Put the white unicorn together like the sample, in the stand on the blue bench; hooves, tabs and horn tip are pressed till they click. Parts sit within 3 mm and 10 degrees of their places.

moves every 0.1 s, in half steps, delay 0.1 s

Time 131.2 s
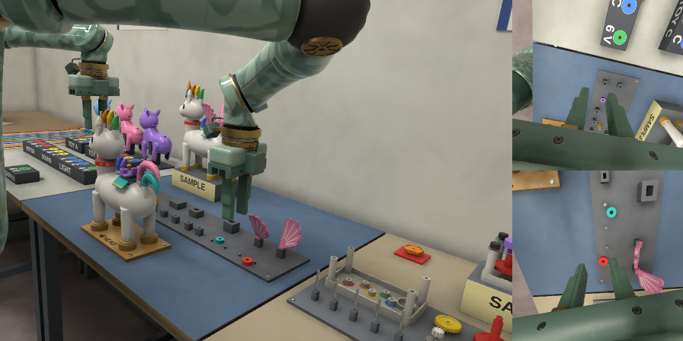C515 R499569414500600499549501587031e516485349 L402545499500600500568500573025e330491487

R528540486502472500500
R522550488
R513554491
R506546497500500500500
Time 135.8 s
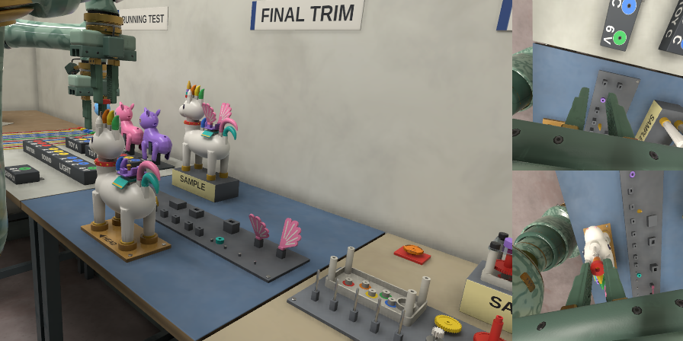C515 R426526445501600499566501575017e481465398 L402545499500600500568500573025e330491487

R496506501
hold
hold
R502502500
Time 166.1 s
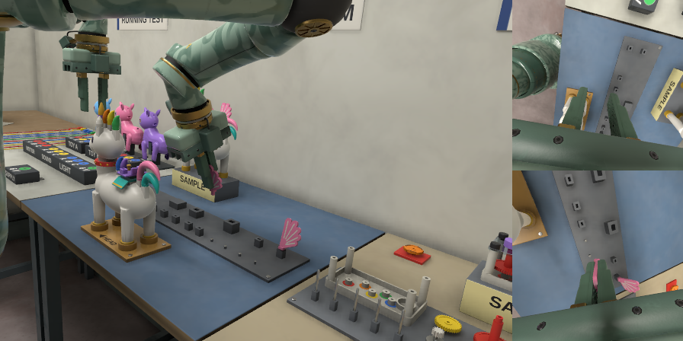C515 R480554427524594526563465569003e512476362 L411531472499600501568500573030e341481489

R413440490
R415444490
R425456490498500498500
R433472493
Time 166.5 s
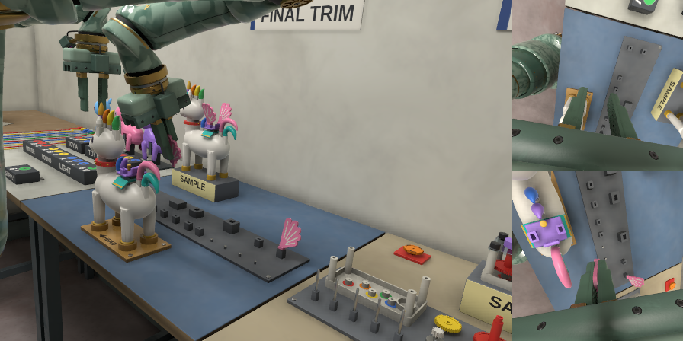C515 R462542424524594526563465569003e506469373 L411531472499600501568500573030e341481489

R431494493
R429514491
R442524493
R462524495
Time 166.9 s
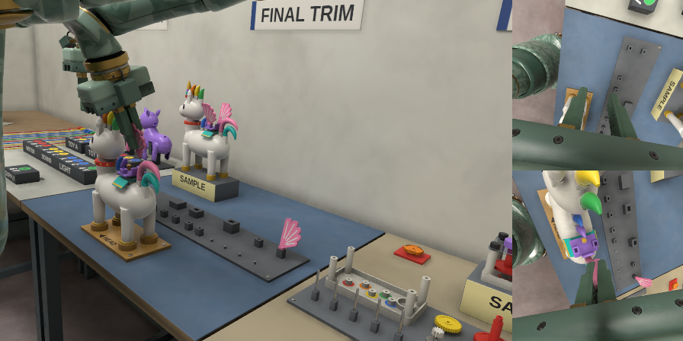C515 R447541423525594525563465570003e498469385 L411531472499600501568500573030e341481489

R481516498
hold
hold
hold
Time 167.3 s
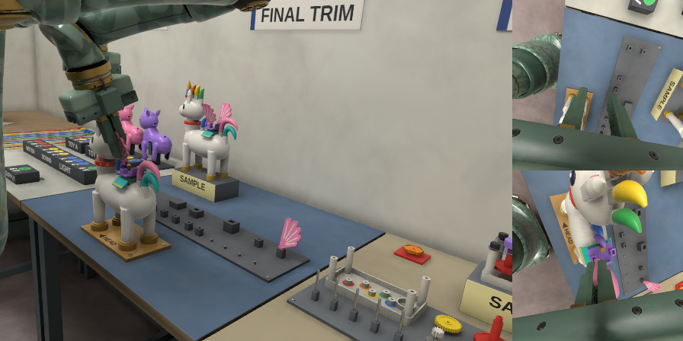C515 R443544422524594525563465570003e496471387 L411531472499600501568500573030e341481489

R500502498
R502506498
R502512500
R500516500
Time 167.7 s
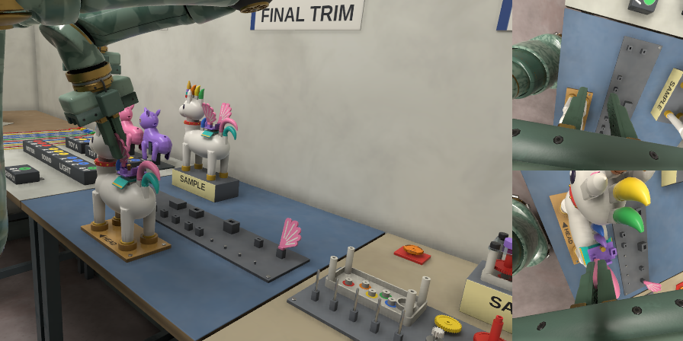C515 R444546422524594525563465570003e496472387 L411531472499600501568500573030e341481489

R498512498
R500504500500502500500
hold
hold
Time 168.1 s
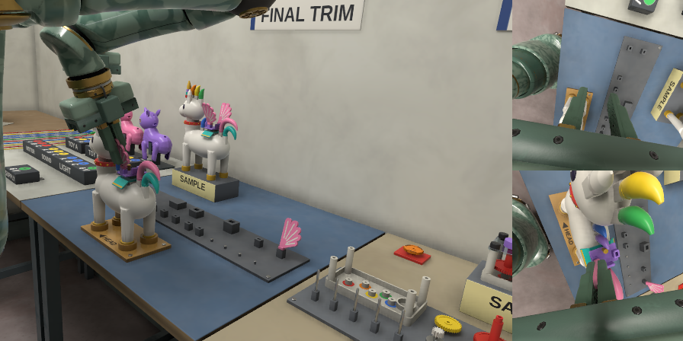C515 R443547422525594525563465569003e496473387 L411531472499600501568500573030e341481489

R500514498
R500526500
R500524500
R500524500
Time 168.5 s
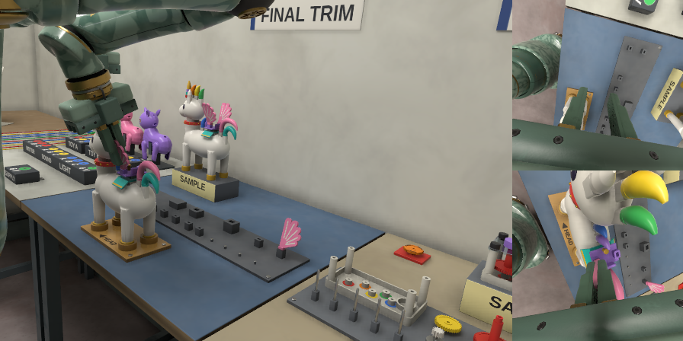C515 R443548422525593525563464569003e496473388 L411530471499600501568499573030e341481489

hold
hold
R500512500
R500502500
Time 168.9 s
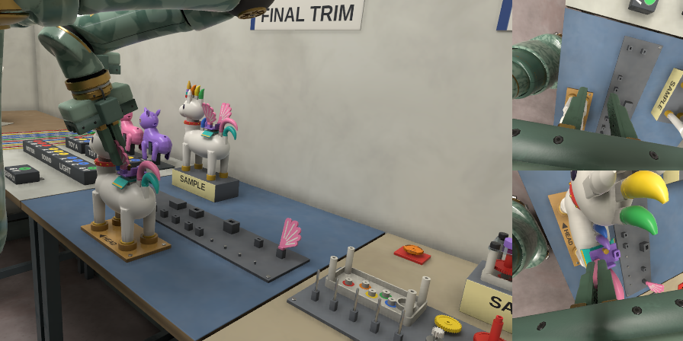C515 R443548422525594525563465569003e496473388 L411531472499600501568500573030e341481489

R500498500
R500494500
hold
hold
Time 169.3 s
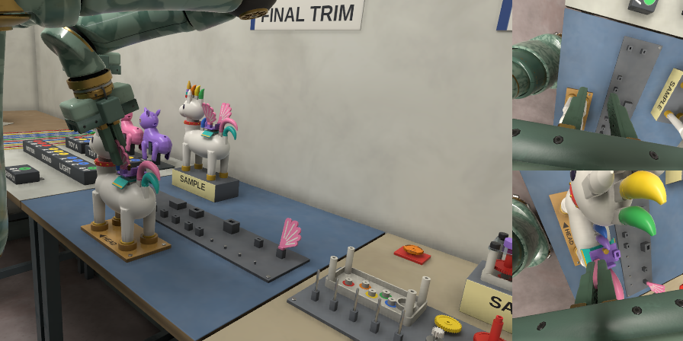C515 R443548422524594524563466569003e496473387 L411531472499600501568500573030e341481489

R500494500502500500519
hold
hold
hold
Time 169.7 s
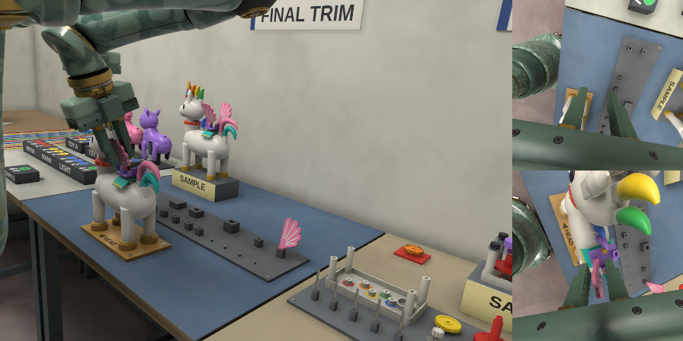C515 R443547422524594525563465569022e496473387 L411530472499600501568500573030e341481489

R498496498
R495478493
R489456486
R484442483
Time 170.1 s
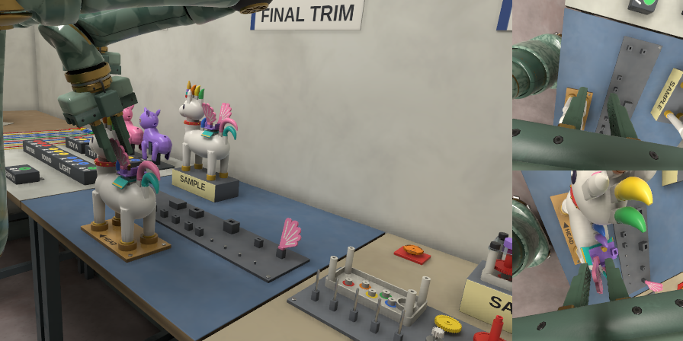C515 R442542421524594525563465569022e496469387 L411531472499600501568500573030e341481489

R486438482
R506452489496500503500
R530474496493500505500
R558496503489500508500
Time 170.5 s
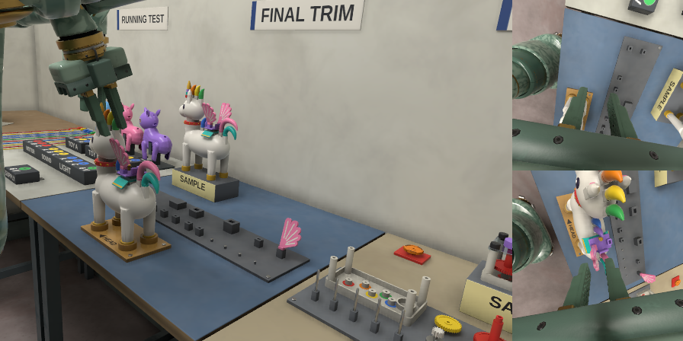C515 R444532419522595523564468570022e498464382 L411531472499600501568500573030e341481489

R576510506486500513500
R585526506485500515500
R589536507485500515500
R589540507485500515500
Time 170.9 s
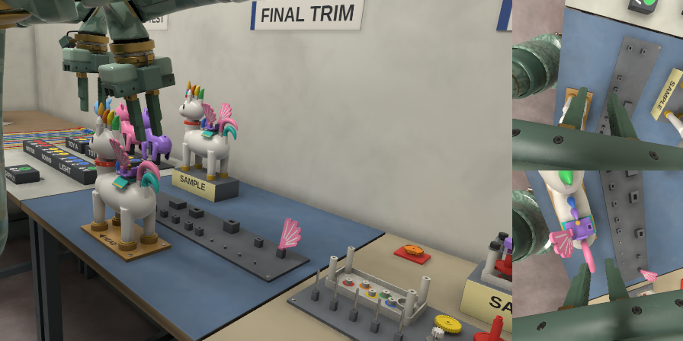C515 R464538421510599510567485573022e509470366 L411531472499600501568500573030e341481489

R589540507484500513500
R589540505484500513500
R589540505484500513500
R589540507485500515500
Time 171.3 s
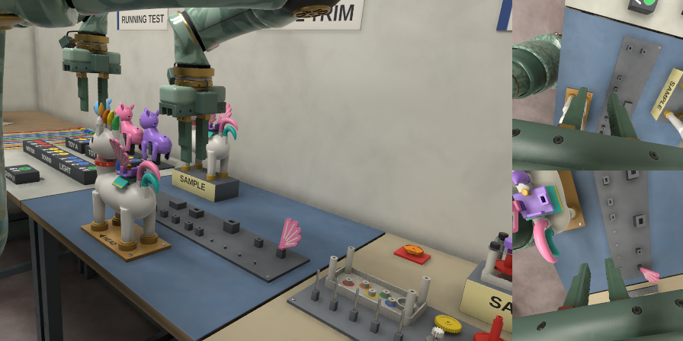C515 R484548422499600498568502574022e514476358 L411531472499600501568500573030e341481489

R587540508485500515500
R587540508486500513500
R589540507486498513500
R591538507484498513500
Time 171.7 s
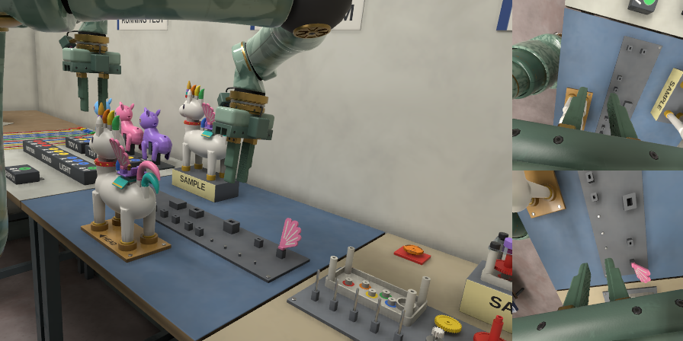C515 R504557424488598486566519573022e513481360 L411531472499600501568500573030e341481489

R587538508484500513500
R581538507484500513500
R574536506484500513500
R558532505489500508500
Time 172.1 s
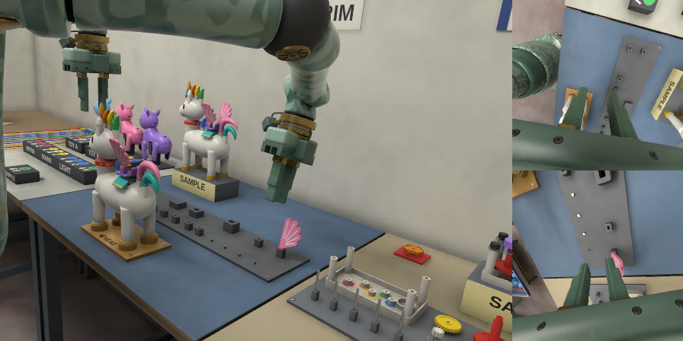C515 R519564425478595476564533570022e508488373 L411531472499600501568500573030e341481489

R538526505496500503500
R519516502498498500500
R506506501
R500500502
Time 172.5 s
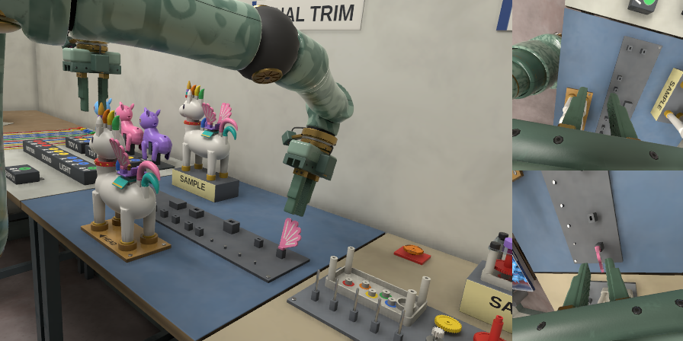C515 R525568425477593473563536569022e503494380 L411531472499600501568500573030e341481489

hold
R498500500
R495514495
R490532490
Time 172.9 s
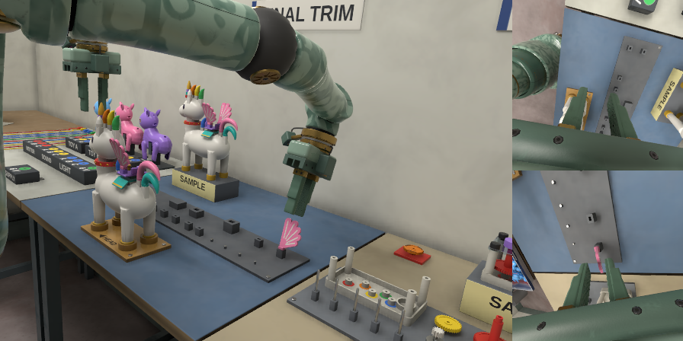C515 R524570425477594473563535569022e503494380 L411531472499600501568500573030e341481489

R487546486
R485550485
R487542486
R490528490
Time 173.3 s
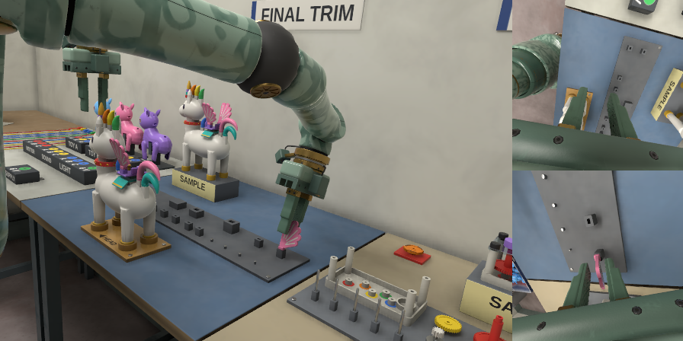C515 R521580422477594473563535569022e504499377 L411531472499600501568500573030e341481489

R495514495
R498504498
R500500500
hold
R500498500500500500478
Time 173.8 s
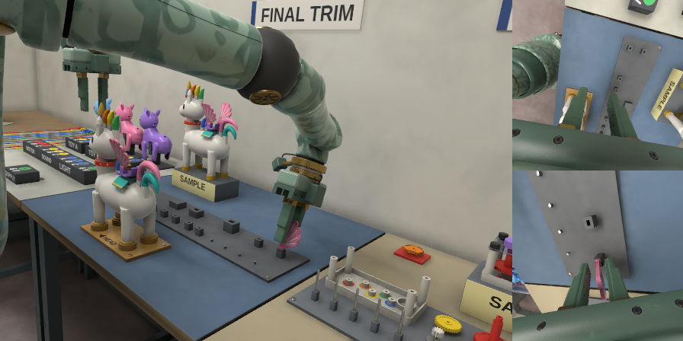C515 R521581422477594473563535569022e504500377 L411531472499600501568500573030e341481489

hold
hold
hold
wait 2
R498500498
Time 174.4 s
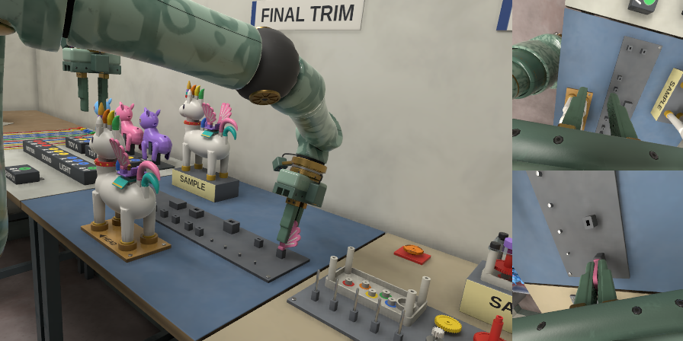C515 R521581422477594473563535569003e504500377 L411531472499600501568500573030e341481489

hold
R498492498
R494472499
R480454500
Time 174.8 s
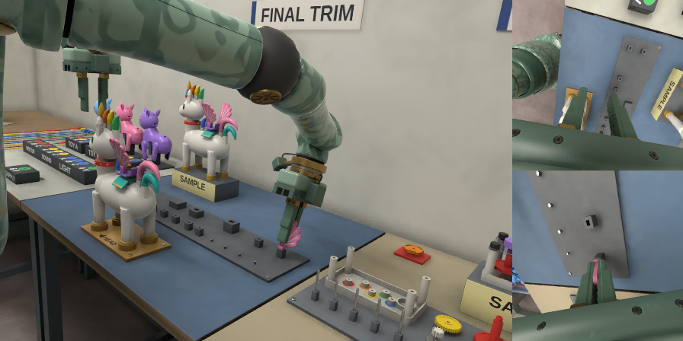C515 R521580422477594473563535569003e505498376 L411531472499600501568500573030e341481489

R454446503
R430448507
R416452510
R410456509
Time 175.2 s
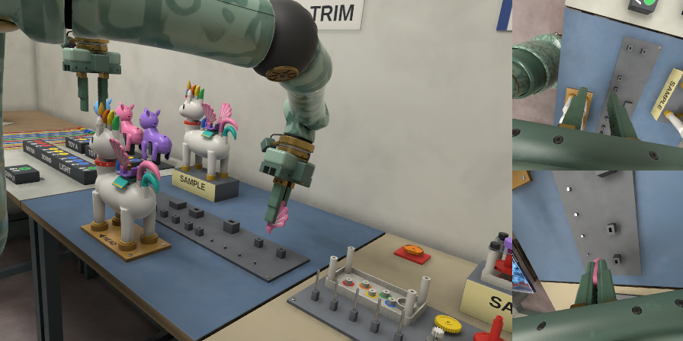C515 R510569423477594473563535569003e509489371 L411531472499600501568500573030e341481489

R408456510
R410458511
R410458511
R409458512
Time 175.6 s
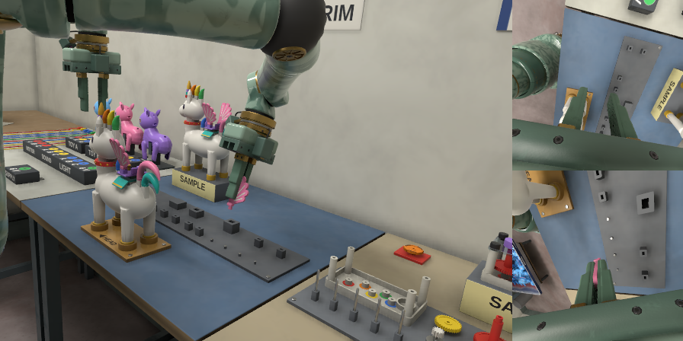C515 R488559426477594473563535569003e509484371 L411531472499600501568500573030e341481489

R408458510
R408458510
R410458509
R410460509
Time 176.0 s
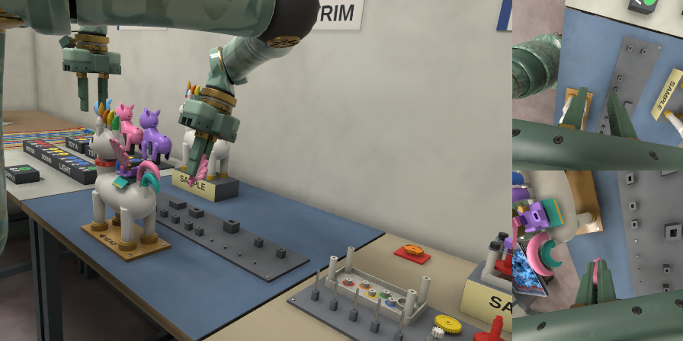C515 R470551428477594473563535569003e506481376 L411531472499600501568500573030e341481489

R414462510
R426470508
R448486506
R470498502
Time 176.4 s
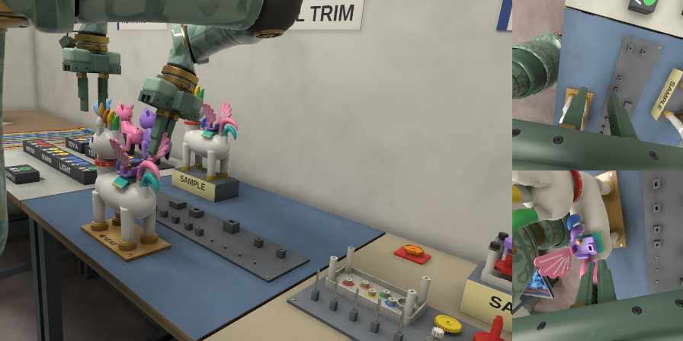C515 R453544430477594473563535569003e502479382 L411531472499600501568500573030e341481489

R488502500
hold
R500500500
hold
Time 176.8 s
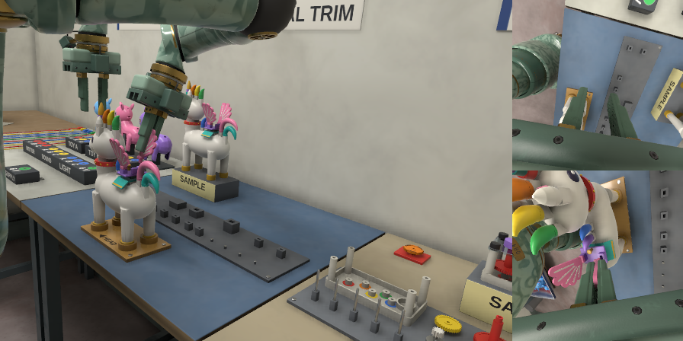C515 R451544430476593473563536569003e501480383 L411531472499600501568500573030e341481489

hold
R500504498
R500510498500500498500
R500514500
R498514500
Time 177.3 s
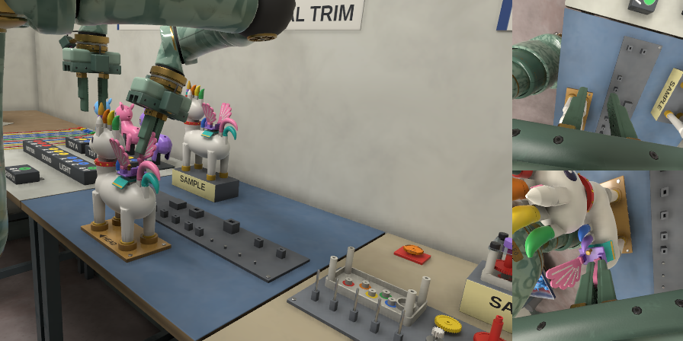C515 R451547430477594473563535569003e501481383 L411531472499600501568500573030e341481489

hold
R500502498
hold
hold
R500514498
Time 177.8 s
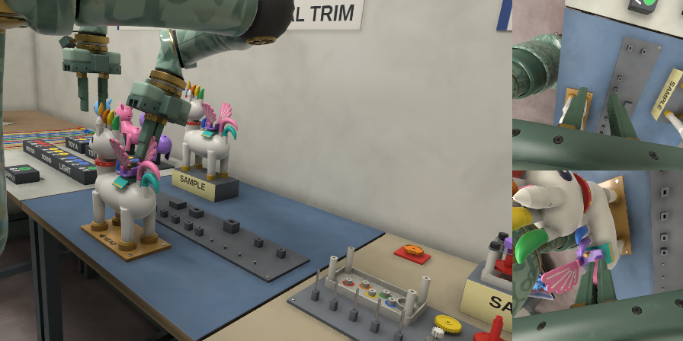C515 R451547430477594473563535569003e501481383 L411531472499600501568500573030e341481489

R500526498
R500528498
R500526498500500500500
hold
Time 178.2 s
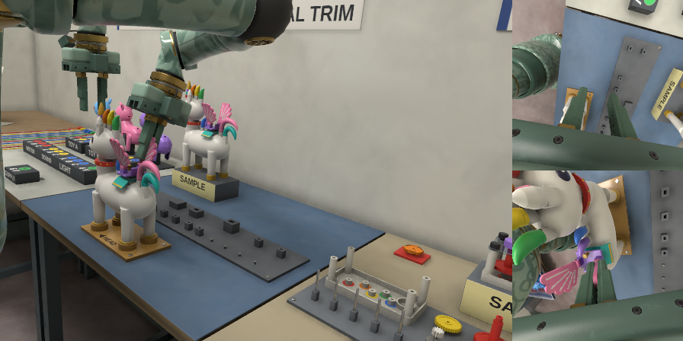C515 R451548430477593473563536569003e501482384 L411531471499600501568500573030e341481489

hold
R500514498
R500502498
R498498498
R498494498
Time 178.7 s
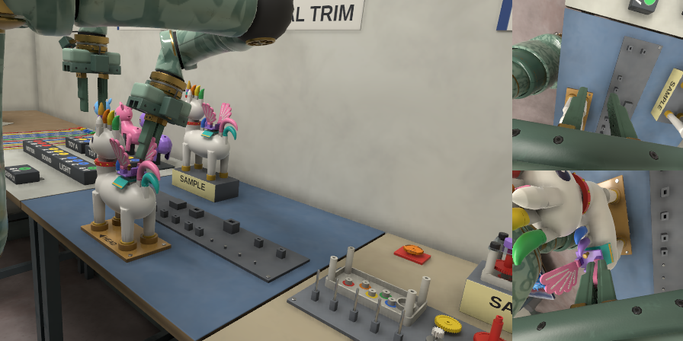C515 R451548430477594473563535569003e501482383 L411531472499600501568500573030e341481489

hold
hold
R500494498498500502519
hold
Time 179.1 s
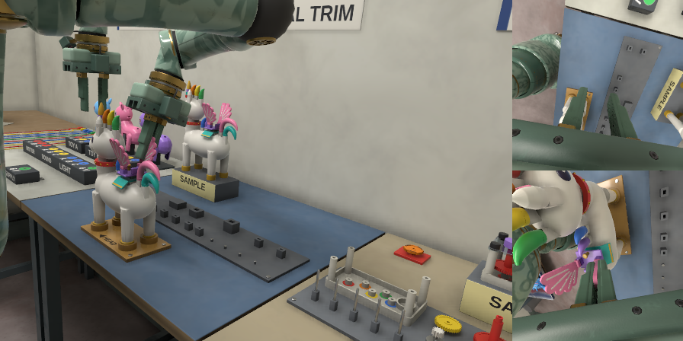C515 R451548430477594473563535569011e501481383 L411531472499600501568500573030e341481489

L500500498
R500498500500500500500
R503488504
R506468509
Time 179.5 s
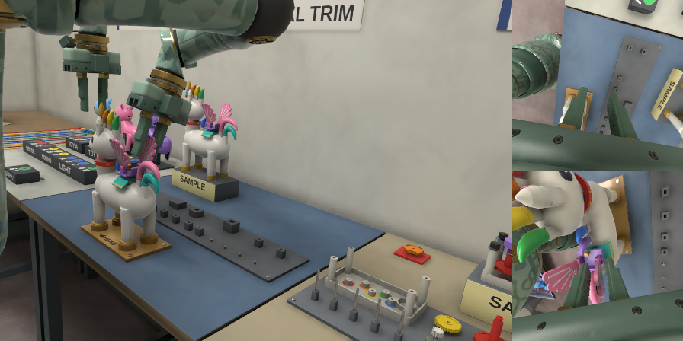C515 R451546430477593473563536569022e501480383 L411531472499600501568500573030e341481489

R511452512
R515440513
R527440503504500497528
R542448484509500492500
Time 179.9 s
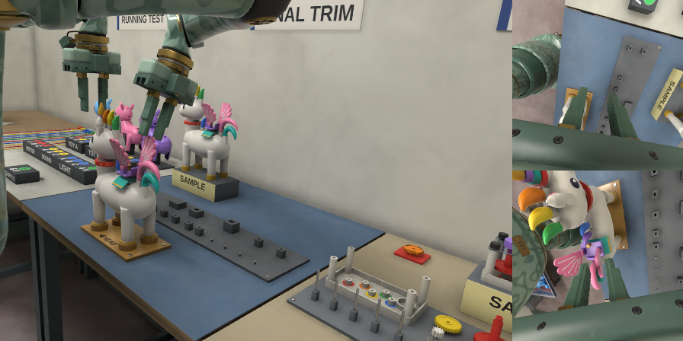C515 R455534433478594474563534569030e501473382 L411531472499600501568500573030e342481489

R559456466514500487500
R571460454517500484500
R574462449519500484500
R575462447519500482500
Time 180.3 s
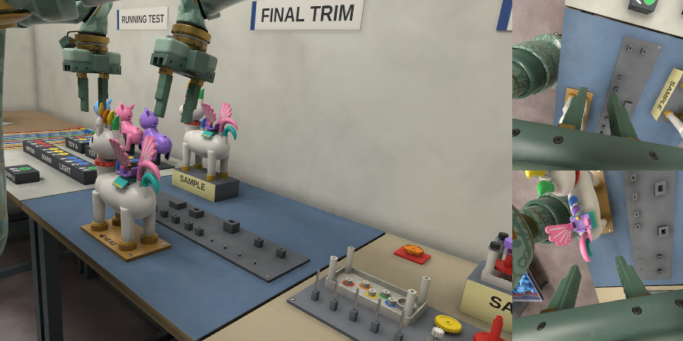C515 R469525424487598486566519573050e509465366 L411531472499600501568500573030e341481489

R571464448517500482500
R563470455513500485500
R548476466510500490500
R532484477507500493500
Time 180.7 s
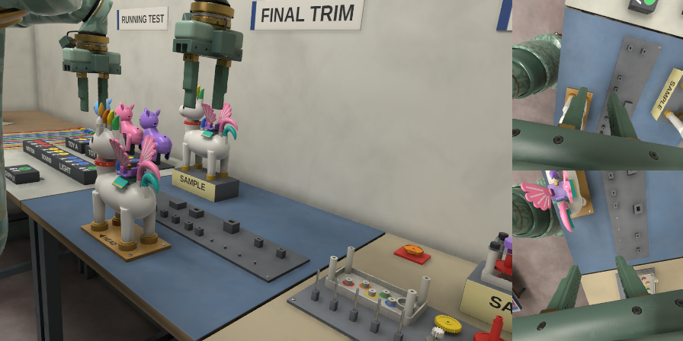C515 R483519415498600498568503574050e513461348 L411531472499600501568500573030e341481489

R516490487503500495500
R505496495
hold
hold
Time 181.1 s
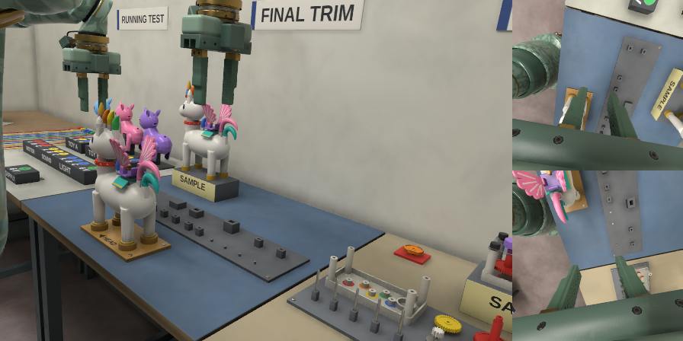C515 R485517413500600499568501574050e513461346 L411531472499600501568500573030e341481489

hold
hold
hold
hold
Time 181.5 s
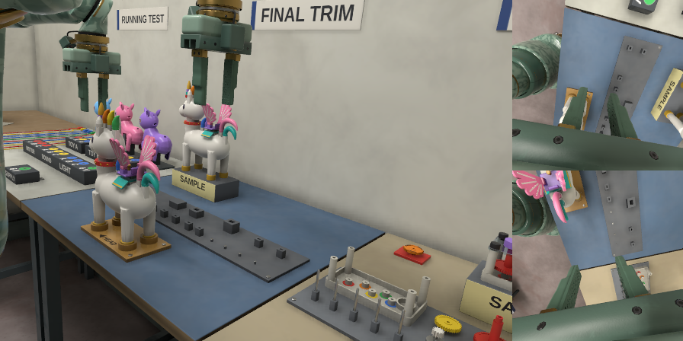C515 R485517413500600499568501574050e513461346 L411531472499600501568500573030e342481489

hold
hold
hold
hold
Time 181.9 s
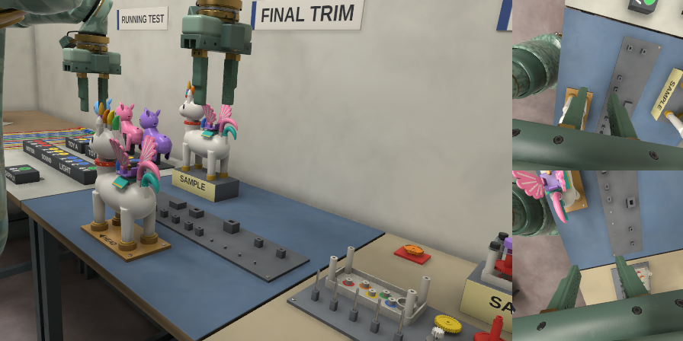C515 R485517413500600499568501574050e513461346 L411531472499600501568500573030e342481489

done
